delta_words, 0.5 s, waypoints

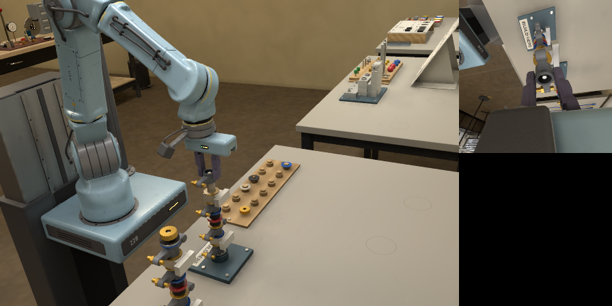R -92 422 807, 0 100 0, 87 0 -49, 26. Base. Camera 666, -4 43 90, 100 9 0

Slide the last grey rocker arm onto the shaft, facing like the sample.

R down 12 tipaway 0 close 9
